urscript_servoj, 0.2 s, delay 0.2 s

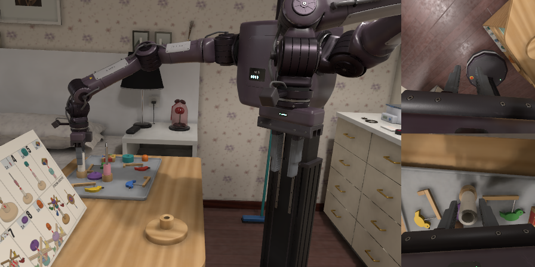R joints 82 57 -123 43 -57 24 120, 479 -601 79, 0 0 -100, -58 -82 0, 38. L joints 133 52 -133 110 -75 21 142, 457 279 308, 0 0 -100, 0 -100 0, 26. Torso joints 806. Base. Camera 982 582 520, -68 -69 -25, -72 69 4
servoj([1.4309, 0.9911, -2.1484, 0.7539, -0.9937, 0.4269, 2.1015]) # right
rq_move(166) # right
servoj([2.3176, 0.9033, -2.3160, 1.9218, -1.3022, 0.3661, 2.4704]) # left
rq_move(195) # left
set_torso([0.806])
set_base([0.000, 0.000, 0.0000])

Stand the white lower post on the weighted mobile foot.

servoj([1.4270, 0.9892, -2.1477, 0.7479, -0.9903, 0.4307, 2.1010]) # right
rq_move(255) # right
servoj([2.3170, 0.9024, -2.3158, 1.9208, -1.3020, 0.3665, 2.4704]) # left
set_base([0.000, 0.000, -0.0001])
